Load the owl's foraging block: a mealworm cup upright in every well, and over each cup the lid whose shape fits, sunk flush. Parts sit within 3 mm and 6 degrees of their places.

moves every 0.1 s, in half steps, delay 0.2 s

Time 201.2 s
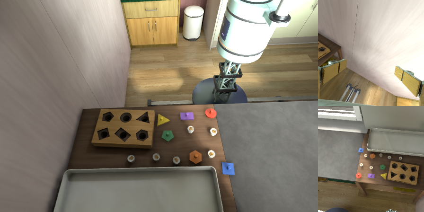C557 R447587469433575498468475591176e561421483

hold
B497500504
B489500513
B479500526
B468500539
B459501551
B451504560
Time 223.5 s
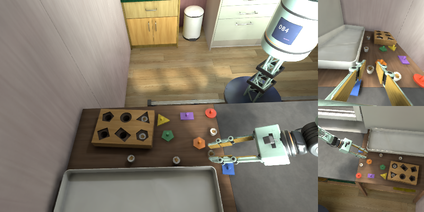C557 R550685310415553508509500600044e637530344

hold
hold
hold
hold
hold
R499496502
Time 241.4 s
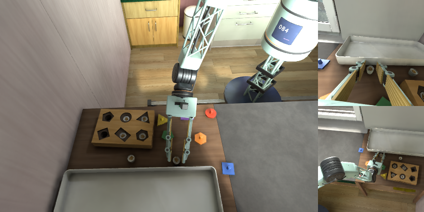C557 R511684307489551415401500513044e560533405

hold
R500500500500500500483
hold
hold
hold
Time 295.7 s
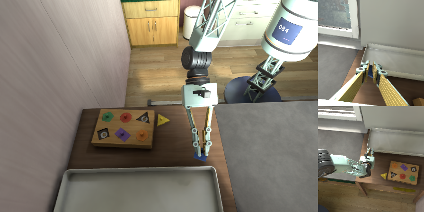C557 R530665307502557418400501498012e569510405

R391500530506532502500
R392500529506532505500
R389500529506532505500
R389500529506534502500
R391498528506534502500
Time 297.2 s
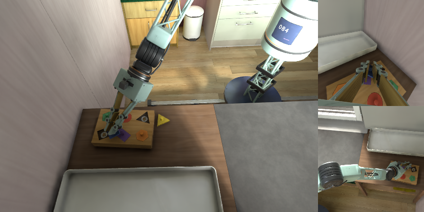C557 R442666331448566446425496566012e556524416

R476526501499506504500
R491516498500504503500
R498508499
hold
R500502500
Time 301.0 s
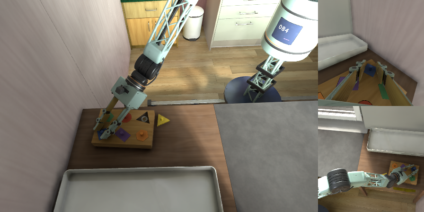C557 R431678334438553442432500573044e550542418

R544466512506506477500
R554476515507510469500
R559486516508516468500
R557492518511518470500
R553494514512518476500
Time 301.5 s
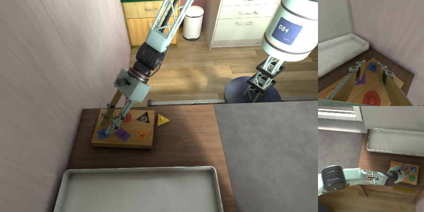C557 R440670337444563446436509577043e554527418

R547498515513518480500
R550500512514520483500
R557500512517524485500
R556502514516522490500
R542504511512516494500
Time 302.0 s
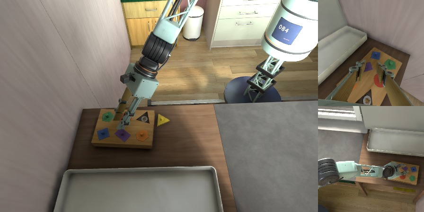C557 R453668341450577461453513587043e562514413

R527504508508512499500
R523502506507510501500
R522502505506510502500
R519502508504510501500
R519502508506508499500
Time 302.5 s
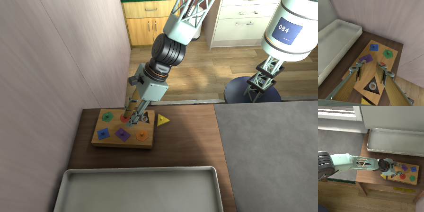C557 R462668343450583476466507594043e568509407

R523502506507510501500
R538502507507516503500
R547502512509520508500
R553500514510522510500
R557502515510522513500
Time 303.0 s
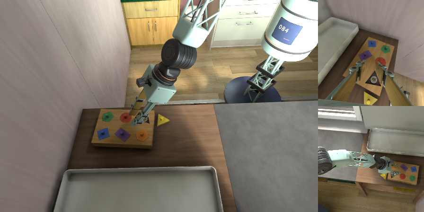C557 R468669345446583485476502597043e573506402

R560502518509522515500
R563506520506520518500
R568512521504516521500
R571518521501514521500
R565526521498512519500
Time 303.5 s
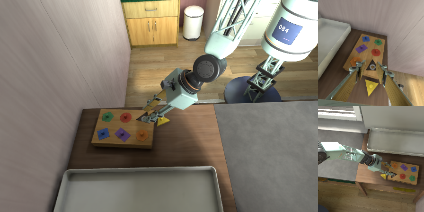C557 R484669350435576500494495600043e584504391

R555536518496508517500
R537538512496506512500
R518532507497504507500
R506520505
hold
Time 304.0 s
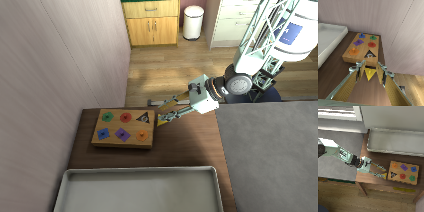C557 R499676354423564502503500600044e590510381

R500502500
R500502500
hold
hold
hold
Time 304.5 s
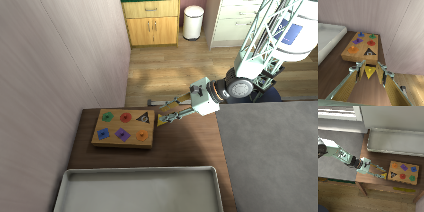C557 R500678355423563503504500600044e590513379

hold
hold
hold
R500498500
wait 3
R493522499
R486540499
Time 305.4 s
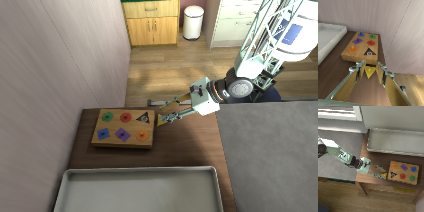C557 R500678355423563503504500600044e590513380

R484542500
R490522500
R497510500
hold
hold
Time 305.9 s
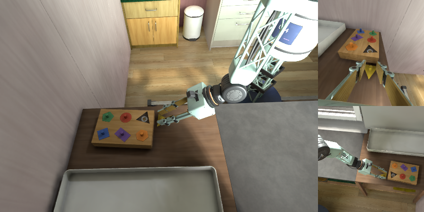C557 R497686355423563503504500600043e587520378

R500498500
R500500500500500500464
hold
hold
hold
hold
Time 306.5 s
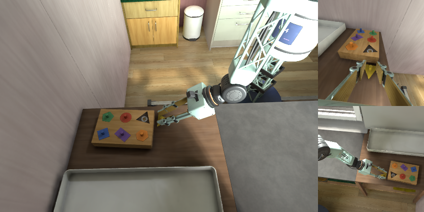C557 R497686355423563503504500600036e587520378

hold
R500496500
R498480499500504500494
R498460499501508498500
R496446499503518497500
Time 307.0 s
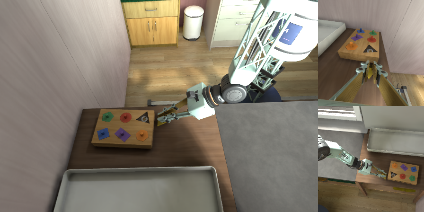C557 R497686355423563503504500600012e587520378

R494442498504526495500
R489442494505532494500
R488446496505534494500
R478456492505534494500
R467466494507534495500
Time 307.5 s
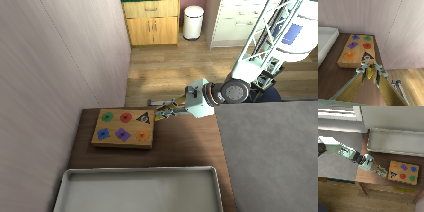C557 R495672354426566517521498598012e592511379

R455482492507534495500
R449496493505532497500
R444504493504530498500
R444508493504530498500
R453518495504526498500
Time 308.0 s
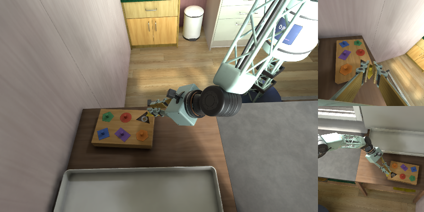C557 R486665352442569542551490586012e589520376

R466532498504522501500
R479534501503514503500
R492530501502508504500
R499518502502504504500
hold
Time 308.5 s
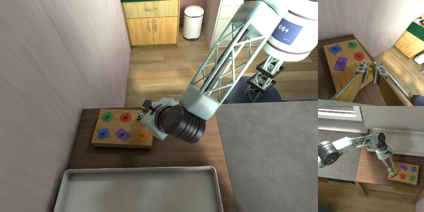C557 R476670351458570557569485570012e581547375

R500500500500500500500
R499500502
hold
hold
hold
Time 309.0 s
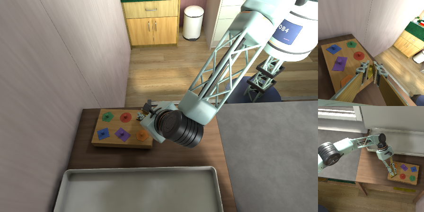C557 R475672351457569558571485569012e581551374

R500508500
R498514499
R496514499
R496506499
R496502499
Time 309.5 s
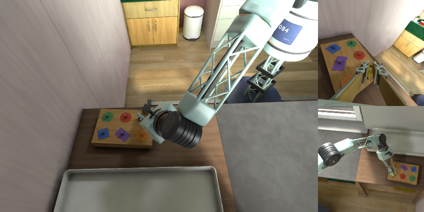C557 R475674351458569558571485569012e580553374

R496500499497500503500
R500504500497500510500
R504508501496500517500
R507512501497500520500
R509512502498502519500
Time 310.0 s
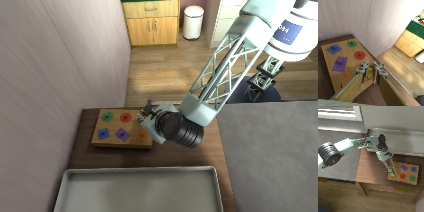C557 R475675351454568557571490569012e581553374

R506506502498502512500
hold
R500502500
hold
R500502500500500500531
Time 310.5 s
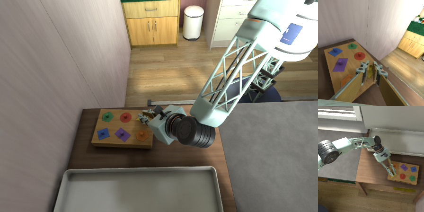C557 R476677351446563556572500569012e584549372

hold
hold
hold
hold
hold
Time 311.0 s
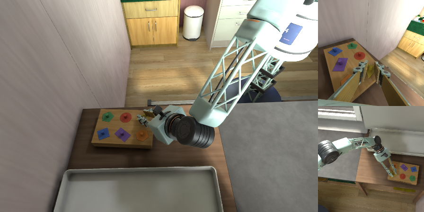C557 R476677351446563556572500569033e583550372

R500496500
R500478500
R500456500
R503430497
R507416495
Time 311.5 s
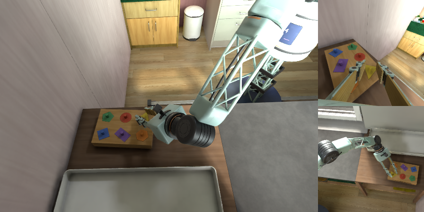C557 R476674351446563556572500569044e584548372

R512404489
R518408481
R528436468
R536468462
R532494467
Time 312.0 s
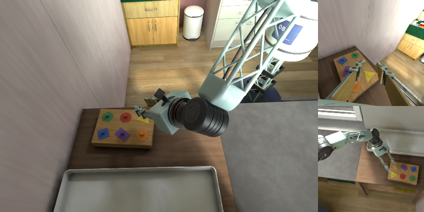C557 R479651347446564555572501570044e588530373

R520504478
R509506489
R503504497
hold
hold
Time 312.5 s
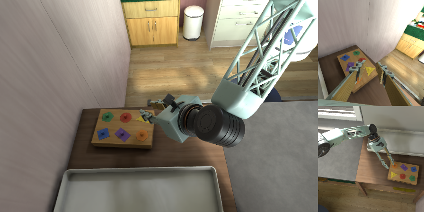C557 R485650341446563556572500569044e593529370

hold
hold
hold
hold
hold
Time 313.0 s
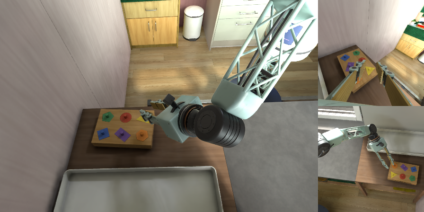C557 R485650341446563556572500569044e593530369

hold
hold
hold
hold
hold
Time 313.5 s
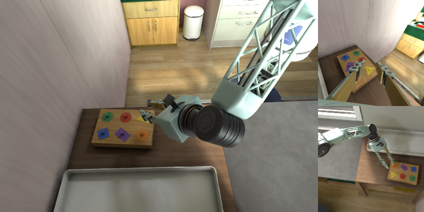C557 R485650341446563556572500569044e593530369

done
